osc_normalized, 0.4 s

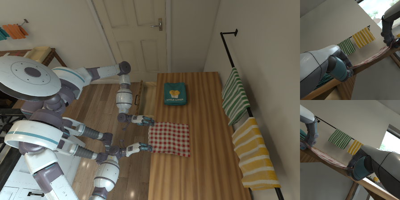R 593 -77 788, 82 10 -56, 56 6 83, 0, tips 21 51 152, 29 71 154, 6 73 154. L 592 126 784, 83 -9 -55, -55 4 -84, 2, tips 22 -51 150, 30 -73 154, 6 -74 154. Base. Camera 759 -404 1886, -15 57 -81, 99 9 -12

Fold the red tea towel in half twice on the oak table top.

[-0.010, 0.004, 0.025, 0.000, 0.000, 0.000, 1.00, 0.000, 0.006, -0.003, 0.000, 0.000, 0.000, 0.000, 0.000, 0.000, -0.011, -0.002, 0.026, 0.000, 0.000, 0.000, 1.00, 0.000, 0.000, 0.000, 0.000, 0.000, 0.000, -0.001, 0.006, 0.002, 0.000, 0.000, 0.000]
